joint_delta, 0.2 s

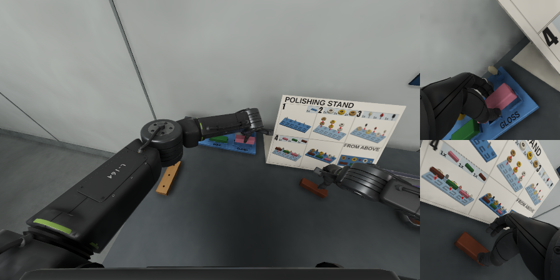R joints 97 101 -119 137 34 -70 88, 363 -416 70, 0 0 -100, 79 -61 0, 42, tips 13 12 104, 20 66 106, 5 67 106, -8 34 55, -18 33 50. L joints 80 -13 -95 54 52 -65 65, 582 -170 66, -4 3 -100, -98 21 4, 25, tips 13 -20 105, 20 -58 104, 5 -58 105, -9 -36 47, -18 -35 42. Torso joints 739. Base. Head 0 48. Camera 132 -4 557, 67 0 -74, 0 -100 0

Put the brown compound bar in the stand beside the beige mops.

R486495497493485511512499t500500500i500500500r500500500l500500500 L474492521479464505488485t501482495i499510497m500508497r500500500l500500500 B500500500
